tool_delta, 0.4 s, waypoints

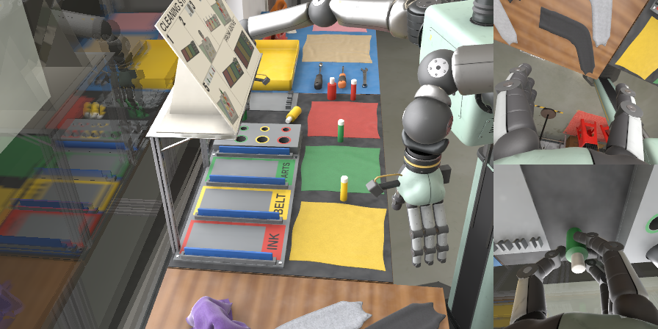R -86 1037 1834, -12 99 1, -17 -1 -99, 29, tips 0 -23 144, 23 6 146, 0 24 147, -23 6 145. L 259 721 779, 0 100 0, -17 0 99, 126, tips 0 76 145, 23 -74 147, 0 -74 147, -23 -74 147. Base. Camera 1097, -4 58 81, 100 7 0

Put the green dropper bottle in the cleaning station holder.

R497508451500500500486t500508497i500497499m500493498r500497499 L500500500 B500500500
